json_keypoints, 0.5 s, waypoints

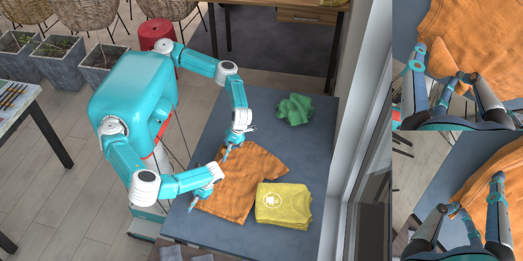R 359 -275 55, -41 0 -91, 91 -11 -41, 0, tips 0 -4 124, 81 0 120, 0 9 123, -75 0 122. L 439 -18 93, -25 0 -97, 96 -13 -25, 0, tips 0 5 123, 75 0 122, 0 -8 123, -83 0 119. Base. Camera 766 -1003 1369, -30 60 -74, 94 32 -12
{"right": {"points": [407.9, -275.9, 164.0, 349.6, -274.3, 58.6, 367.7, -276.6, 50.5], "thumb": [0.0, -4.0, 123.7], "index": [80.8, 0.0, 120.1], "middle": [0.0, 9.2, 122.7], "ring": [-75.2, 0.0, 121.8]}, "left": {"points": [469.0, -18.0, 209.1, 448.7, -19.7, 90.4, 429.5, -17.1, 95.3], "thumb": [0.0, 4.9, 123.2], "index": [75.5, 0.0, 122.1], "middle": [0.0, -7.7, 123.5], "ring": [-82.9, 0.0, 118.9]}, "base": [0.0, 0.0, 0.000]}

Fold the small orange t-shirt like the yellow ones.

{"right": {"points": [427.2, -276.9, 148.5, 359.8, -275.7, 48.8, 377.1, -278.0, 39.0], "thumb": [0.0, 27.6, 94.6], "index": [84.8, 0.0, 117.3], "middle": [0.0, -32.2, 81.6], "ring": [-75.7, 0.0, 122.0]}, "left": {"points": [493.0, -22.2, 178.8, 467.0, -23.3, 61.2, 448.0, -20.8, 67.1], "thumb": [0.0, -26.2, 95.6], "index": [75.4, 0.0, 122.1], "middle": [0.0, 33.4, 80.5], "ring": [-84.9, 0.0, 117.2]}, "base": [0.1, 0.0, -0.001]}
